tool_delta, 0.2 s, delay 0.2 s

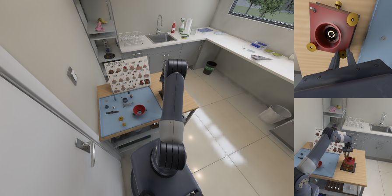R 164 642 692, 0 100 -1, -71 0 -70, 23. Base. Camera 748, 0 76 64, 100 0 0

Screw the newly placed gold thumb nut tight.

R499501501500500553515 B500500500
